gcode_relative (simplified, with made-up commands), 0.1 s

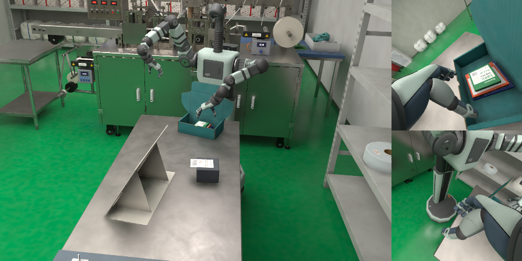R 328 -341 1090, -32 -32 -89, -35 92 -20, 48, tips 13 9 104, 17 70 105, 3 70 105, -10 71 102. L 494 103 939, -23 -1 -97, -28 96 6, 81, tips 13 12 102, 18 -88 105, 3 -91 105, -11 -92 101. Base. Camera 2385 793 1814, -83 -33 -44, -39 92 3

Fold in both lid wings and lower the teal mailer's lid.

T1 G91 G1 X5.7 Y16.3 Z-1.0 A-3.1 B-1.0 C-5.9 S48.3
T2 G91 G1 X0.7 Y9.9 Z10.0 A1.2 B-0.2 C3.6 S80.6
